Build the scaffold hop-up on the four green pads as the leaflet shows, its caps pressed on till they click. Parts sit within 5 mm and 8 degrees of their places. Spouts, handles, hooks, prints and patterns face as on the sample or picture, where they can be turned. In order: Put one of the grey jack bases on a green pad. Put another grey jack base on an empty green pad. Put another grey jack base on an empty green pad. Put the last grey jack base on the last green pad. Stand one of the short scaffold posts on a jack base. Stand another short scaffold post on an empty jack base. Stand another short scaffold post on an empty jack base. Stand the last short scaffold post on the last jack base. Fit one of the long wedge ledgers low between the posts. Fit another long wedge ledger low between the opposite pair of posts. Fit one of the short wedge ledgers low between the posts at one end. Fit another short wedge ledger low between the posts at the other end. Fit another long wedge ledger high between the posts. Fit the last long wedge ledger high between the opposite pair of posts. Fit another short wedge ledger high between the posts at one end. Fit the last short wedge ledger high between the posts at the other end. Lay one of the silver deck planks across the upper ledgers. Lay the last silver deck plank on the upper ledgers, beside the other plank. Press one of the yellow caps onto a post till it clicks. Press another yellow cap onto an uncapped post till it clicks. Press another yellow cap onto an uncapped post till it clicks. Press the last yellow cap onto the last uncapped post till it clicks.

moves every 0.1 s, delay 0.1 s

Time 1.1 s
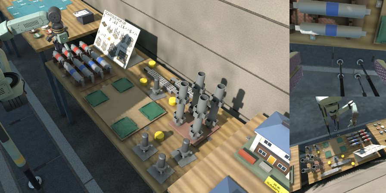C544 R380706564500600500569500427120e297667533

hold
R500497500
R500491500e500491500
R500483500e500482500
R500477500e500478500
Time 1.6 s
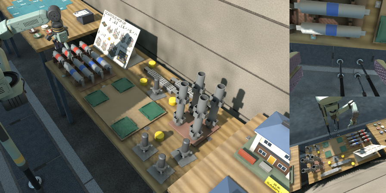C544 R380703564500600500569500427120e297665533

R500475500e501477500
R500475500e501477500
R500477500e500478500
R500478500e500478500
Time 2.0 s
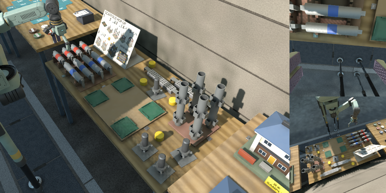C544 R380693564500600500569500427120e298655533

R500482500e499480500
R500489500e499485500
hold
hold
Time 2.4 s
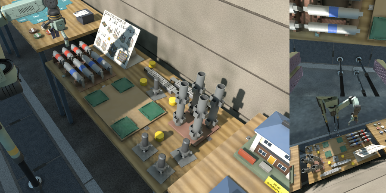C544 R380686564500600500569500427120e298647533

hold
hold
hold
R500500500500500500460
R500500500500500500460
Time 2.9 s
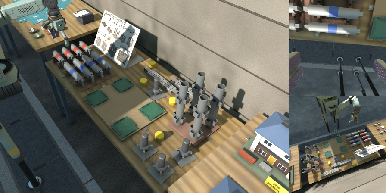C544 R380686564500600500569500427120e297647533

R500500500500500500460
R500500500500500500460
R500500500500500500460
R500500500500500500464
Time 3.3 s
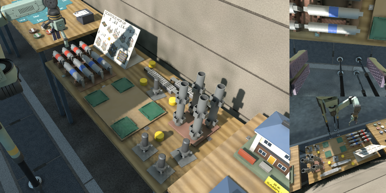C544 R380686564500600500569500427097e297647533

hold
hold
hold
hold
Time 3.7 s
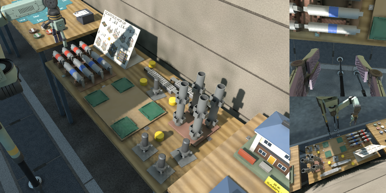C544 R380686564500600500569500427066e297647533

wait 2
Re500503502
Re500511506
Re501513507
hold
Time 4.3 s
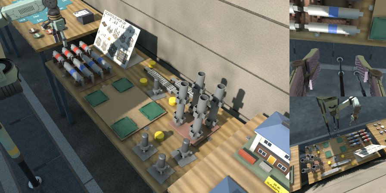C544 R380686564500600500569500427066e297649534

hold
hold
B500499501
B500495502
B501490504
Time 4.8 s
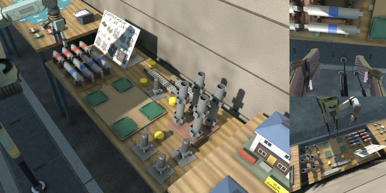C544 R380686564500600500569500427066e298650535

B502485506
B502480508
B502476510
B502472512
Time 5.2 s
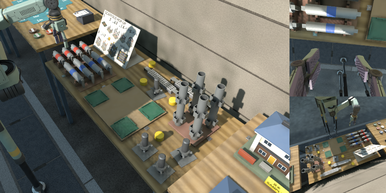C544 R382686561500600500570500429066e300650531

B503468514
B504464516
B504462516
B504461517
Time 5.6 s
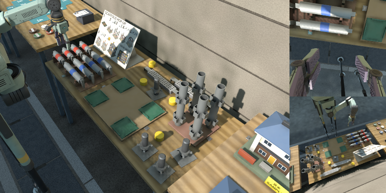C544 R387686555500600500573500432066e306650522

B504459518
B504457518
B504456518
B504457518
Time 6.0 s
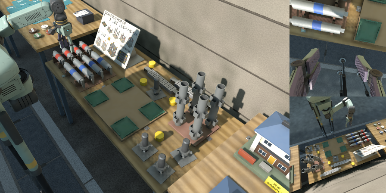C544 R393686548500600500576500436066e315650511

B504457519
B504459518
B504461517
B504464515
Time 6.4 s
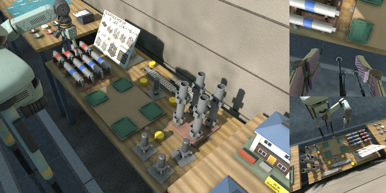C544 R400686541500600500580500440066e324650499

B504466514
B503470513
B502473512
B502478510
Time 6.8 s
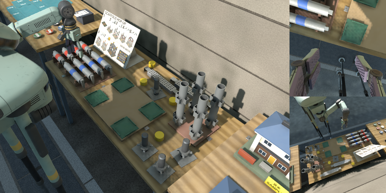C544 R407686536500600500582500443066e332650491

B502482508
B501486506
B501491503
hold
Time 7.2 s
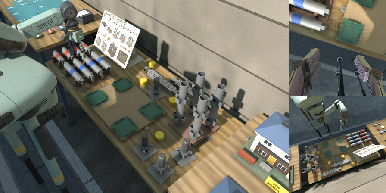C544 R410686533500600500584500446066e337650486

hold
hold
hold
hold
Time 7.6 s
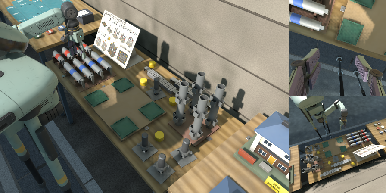C544 R411686533500600500584500446066e338650486

hold
R506504491
R513508481500501500500
R523512472500502500500
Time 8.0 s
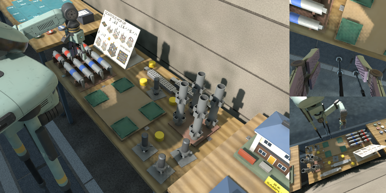C544 R412688530500600500584500446066e337650486

R530513466500503500500
R534514462500503500500e511495507
R536514460500504500500e514493509
R535514460499504499500e517494511
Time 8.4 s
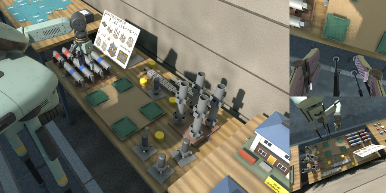C544 R425693515500600501581501442066e340650488

R535514461499503499500
R535514462499503500500e526503521
R537514460499504500500e532508526
R536514461500504499500e535505523
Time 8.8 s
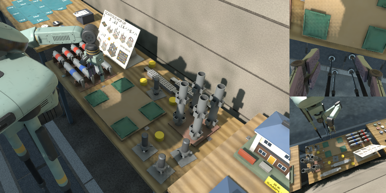C544 R441699498499600500578501438066e350648494

R536514460500504499500e540506523
R536514460500504500500e546508524
R536514461499503500500e548504520
R536514460499503499500e552507518
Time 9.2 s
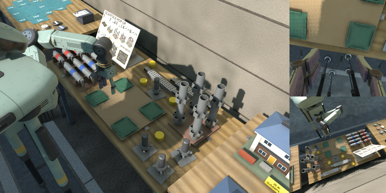C544 R456706481499600501574501433066e367650505

R535514461500504499500e555510515
R535514462500504499500e556506509
R535514461499503499500e557500502
R535513461499503500500e557499498
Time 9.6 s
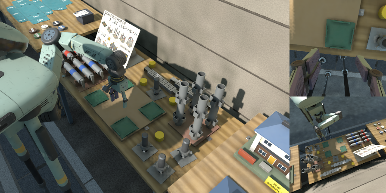C544 R472712464500600500571501430066e392653511

R535513462500504499500e560513498
R536514461500504499500e561516494
R535514462500503499500e557509488
R535513461500503499500e554504483
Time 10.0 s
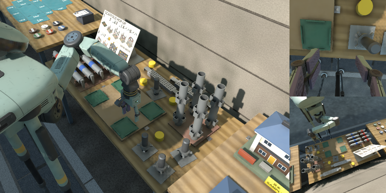C544 R487718447499600500567501426066e418656509

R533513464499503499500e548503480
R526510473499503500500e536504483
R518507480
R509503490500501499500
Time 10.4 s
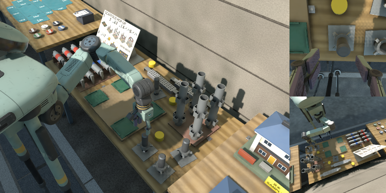C544 R500723433499600500564501423066e439657501

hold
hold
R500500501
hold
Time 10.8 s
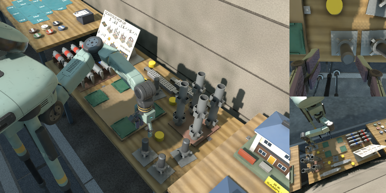C544 R501723432500600500563500423066e442658500

hold
R501503491
R502507482
R502515482
R501522488
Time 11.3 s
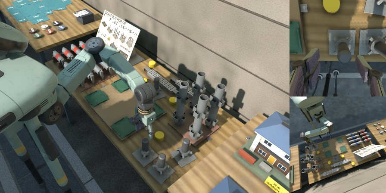C544 R502725428500600500563500423066e445658498

R501530494
R500533498
R500530499
R500521500500500500460
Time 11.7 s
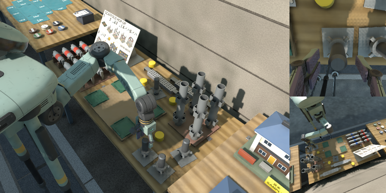C544 R502737425500600500563500423066e449664497

R500513501500500500460
R500506501500500499460
R500502500500500499460
R500500500500500500460
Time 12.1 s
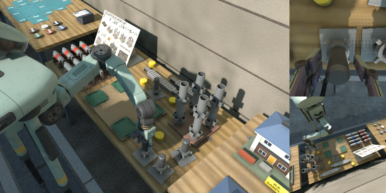C544 R502743425500600500563500423055e450667497

R500500500500500500460
R500500500500500500462
hold
hold
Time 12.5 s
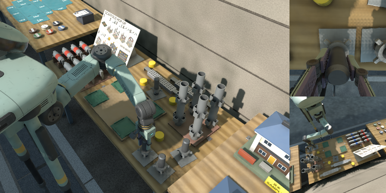C544 R502743425500600500563500423033e450667497

hold
hold
hold
R500491501
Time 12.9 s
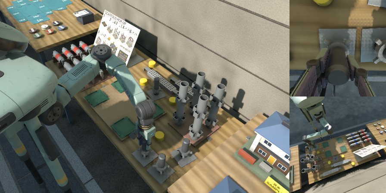C544 R502743425500600500563500423032e450667497

R499481502
R495473509
R489470517501500500500
R483471528502500500500
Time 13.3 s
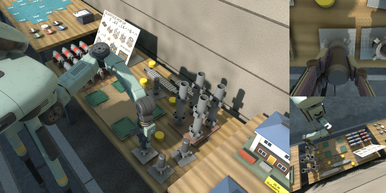C544 R501737426500600500563500423032e448664498

R478475535502500499500
R473481540502500499500
R471486541502501500500
R470493542502501501500
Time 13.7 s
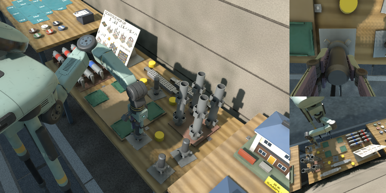C544 R492728440501600503563501423032e431658506

R471500541502500500500
R472508537502500500500
R473513533502500500500
R480514524502500500500
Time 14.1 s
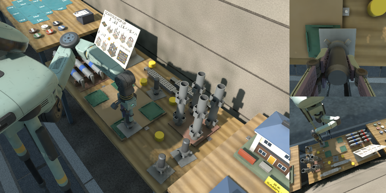C544 R479728458501600505563503422032e409659512

R486512516
R493505507
R498500502
hold
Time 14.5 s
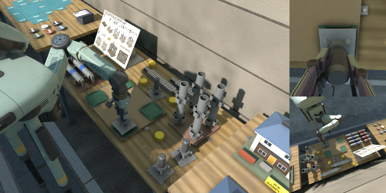C544 R472734466501600507563504422032e399662514

hold
R501500501
R502503501500501500500
R501504500
R500503499
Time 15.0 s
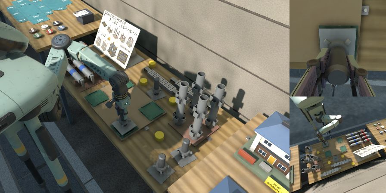C544 R473735466501600507562505422032e399663514

R499502497
R500500496
R500500498499500500500
R500501502496500500500
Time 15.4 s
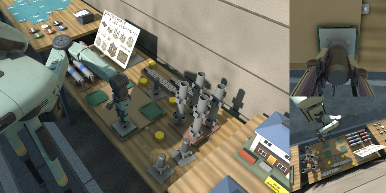C544 R473737465501600507562505422032e400664514

R501503505494500500500
R501503505495500501500
R501501503
hold
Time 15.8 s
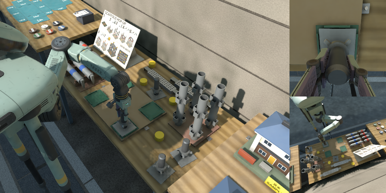C544 R473739467500600500562500422032e397667515

R500500501
R500500501500500500500
hold
R500502500500500500528
hold
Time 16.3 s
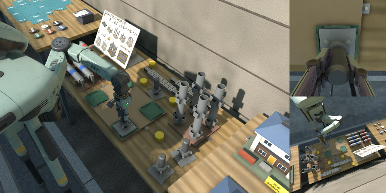C544 R473739467500600500562500422032e397667515

R499500500
hold
hold
hold
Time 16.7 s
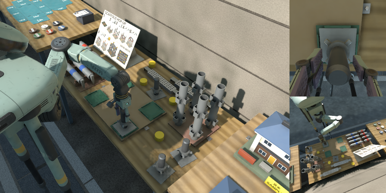C544 R473739467500600500562500422060e397667515

hold
R500489500
R500478500
R501469499
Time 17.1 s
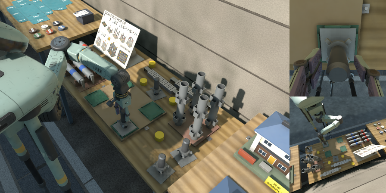C544 R473736467500600500562500422060e397666515

R503466498
R511466495500501500500
R520471490500502500506
R532477483
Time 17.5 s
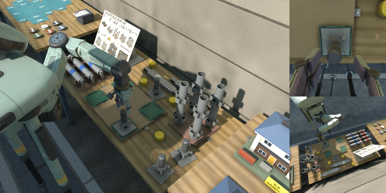C544 R476722466500600500561500421060e398660513

R540483478500502500500
R544490476500502500500
R546495474500502500500
R547498473500502500500
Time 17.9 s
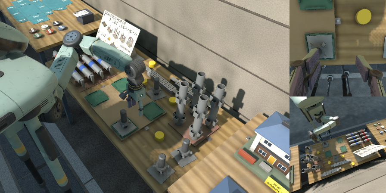C544 R493716457500600500559500419066e417655510

R548500473500503499500
R547502473
R546504473500502499500
R546505473500502499500
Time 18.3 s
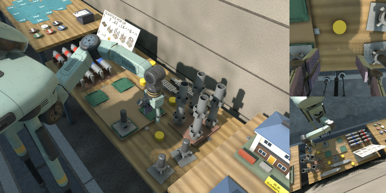C544 R513716445499600500556501417066e439655501

R547505473500502499500
R546507474500502499500
R545510475500503499500
R544512476
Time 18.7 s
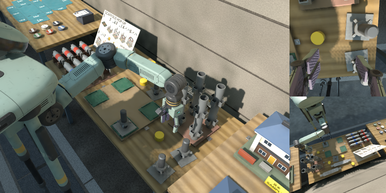C544 R533718433499600500554501416066e458658487

R542513476500502499500
R532511482
R523508488
R512504495
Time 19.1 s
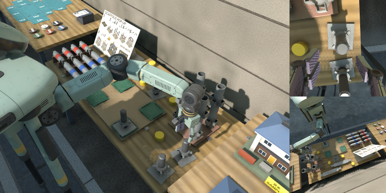C544 R549723424499600500551501414066e472663472

hold
hold
hold
R501508501
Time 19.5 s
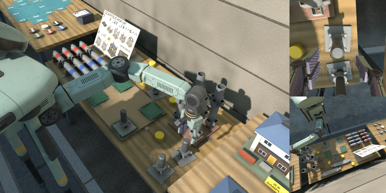C544 R551723423500600500552500414066e474664470

R501516501
R500524501
R500528501
R500529500
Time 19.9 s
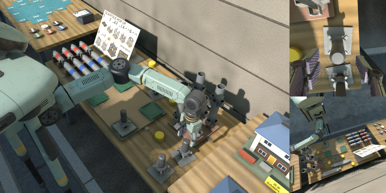C544 R551731424500600500551500414066e474667470

R500526500
R500521500
R500516500500500500460
R500510500500500500460
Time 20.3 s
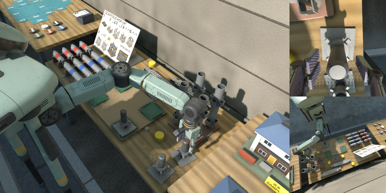C544 R551741424500600500552500414066e475673471

R500505500500500499460
R500502500500500499460
R500500501500500500460
R500500500500500500460
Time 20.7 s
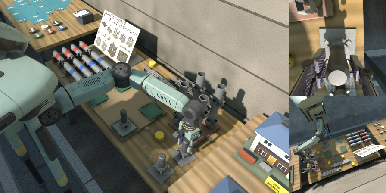C544 R551743424501600500552500414040e475674471

R500500500500500500464
hold
hold
hold
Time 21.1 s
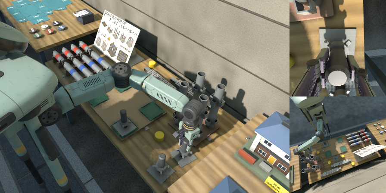C544 R551743424500600500552500414032e475674471

hold
hold
R499491500
R498481502
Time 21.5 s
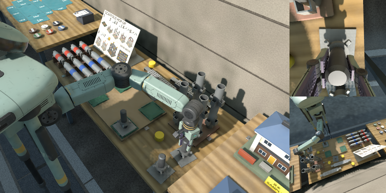C544 R551743424500600500551500414032e475674471

R493474509
R485472518501499500500
R477474528501498500500
R471477534501497500500
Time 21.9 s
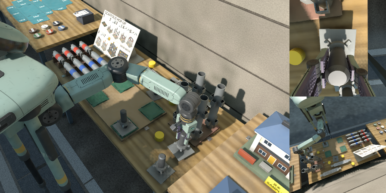C544 R547734429500600501552501415032e471669475

R468480538501497500500e467483534
R467481539501498500500e465483532
R467483540501498500500e463485530
R468484541501497500500e462488528
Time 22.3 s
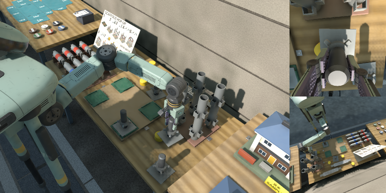C544 R533727445501600502555502417032e457663490

R469487542501497500500e462490525
R470490544502498500500e461492523
R474496544502498500500e463496520
R478501547501497500500e467500517
